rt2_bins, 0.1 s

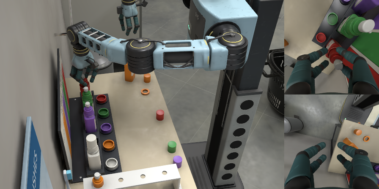R 337 -294 999, 0 0 -100, -32 95 0, 28, tips 19 -22 131, 19 22 131, -19 22 131, -19 -22 131. L 544 -32 934, 0 0 -100, 80 60 0, 18, tips 21 18 130, 19 -17 130, -19 -15 130, -19 17 130. Base. Camera 460 1059 1789, -10 -75 -66, -99 13 0

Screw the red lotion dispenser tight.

0 128 128 128 128 128 128 192 128 128 128 128 128 128 128 128 128 128 128 128 128 128 127 128 128 128 118 127 131 128 128 129 128 128 128 128 128 132 127 128 128 128
